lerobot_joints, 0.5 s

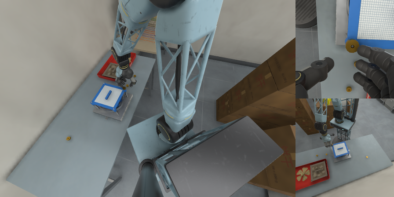R joints -8 10 4 132 3 35 -37, 509 111 181, 3 5 -100, 68 73 6, 41, tips 0 -33 176, 30 32 178, 0 32 178, -30 30 178. Torso joints 490. Camera -1 173 804, 44 -21 -87, -43 -90 0
{"j1.pos": -8.4, "j2.pos": 10.4, "j3.pos": 4.4, "j4.pos": 131.6, "j5.pos": 3.1, "j6.pos": 35.5, "j7.pos": -37.0, "grip.pos": 27, "thumb_x.pos": 0.0, "thumb_y.pos": -32.8, "thumb_z.pos": 175.9, "index_x.pos": 30.3, "index_y.pos": 31.6, "index_z.pos": 177.9, "middle_x.pos": 0.0, "middle_y.pos": 31.5, "middle_z.pos": 178.2, "ring_x.pos": -30.3, "ring_y.pos": 30.0, "ring_z.pos": 177.8, "t1.pos": 490.5}

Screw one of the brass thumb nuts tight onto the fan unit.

{"j1.pos": -15.2, "j2.pos": 9.9, "j3.pos": 2.9, "j4.pos": 132.8, "j5.pos": 2.0, "j6.pos": 34.8, "j7.pos": -30.4, "grip.pos": 26, "thumb_x.pos": 0.0, "thumb_y.pos": -32.7, "thumb_z.pos": 175.9, "index_x.pos": 30.3, "index_y.pos": 29.4, "index_z.pos": 178.3, "middle_x.pos": 0.0, "middle_y.pos": 30.1, "middle_z.pos": 178.1, "ring_x.pos": -30.3, "ring_y.pos": 30.1, "ring_z.pos": 178.0, "t1.pos": 490.8}
